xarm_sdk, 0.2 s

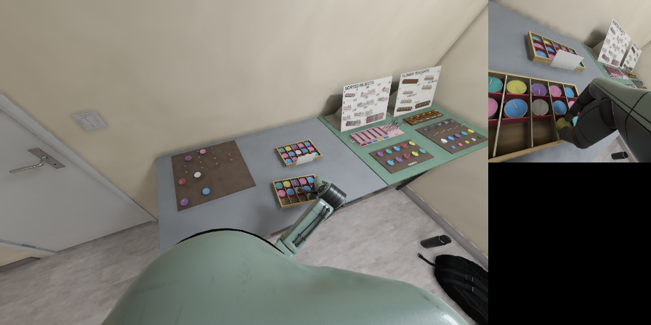R 340 -478 891, 1 -1 -100, 69 -73 2, 5, tips 19 39 149, 21 72 150, 8 54 76, -13 52 67. Base. Head -20 52. Camera 101 -26 1635, 58 -21 -79, -34 -94 0
arm.set_servo_cartesian([340.0, -477.7, 891.0, 179.0, -0.2, 43.4])
arm.set_gripper_position(35)
arm.move_thumb(19.2, 38.8, 149.1)
arm.move_index(21.3, 71.7, 150.3)
arm.move_middle(8.0, 53.7, 76.3)
arm.move_ring(-13.4, 51.5, 67.0)
base.move(0.0, 0.0, 0.0)
head.move(-20.0, 51.9)

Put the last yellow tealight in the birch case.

arm.set_servo_cartesian([340.1, -478.0, 889.1, 179.0, -0.1, 43.4])
arm.set_gripper_position(4)
arm.move_thumb(19.7, 39.7, 148.6)
arm.move_index(20.9, 72.6, 149.8)
arm.move_middle(8.0, 52.7, 83.9)
arm.move_ring(-13.4, 48.9, 74.7)
head.move(-19.9, 52.0)
